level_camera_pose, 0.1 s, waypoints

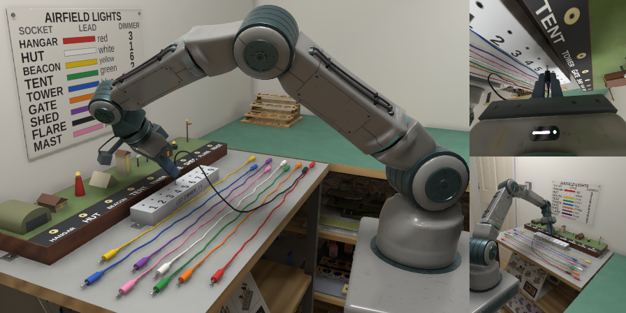R -144 356 975, 47 79 39, -64 0 77, 11. Base. Camera 426, 0 31 95, 100 0 0
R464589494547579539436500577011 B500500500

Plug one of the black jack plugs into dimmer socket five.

R464591494547579539436500577000
